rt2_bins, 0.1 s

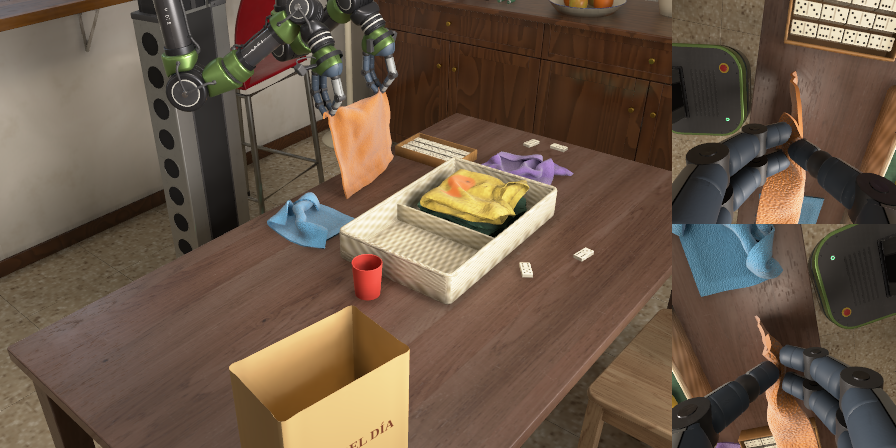R 416 -58 233, 1 0 -100, -96 26 0, 0, tips 0 -12 145, 12 5 147, -12 4 148. L 441 132 232, 1 0 -100, 100 -5 1, 0, tips 0 11 144, 12 -3 146, -12 -2 146. Base. Camera 1375 -1364 864, -51 70 -51, 82 57 -4

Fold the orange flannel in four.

0 128 128 128 128 129 127 255 128 128 128 128 128 128 128 128 128 128 128 128 128 128 128 255 128 128 128 128 128 128 128 128 128 128 128 128
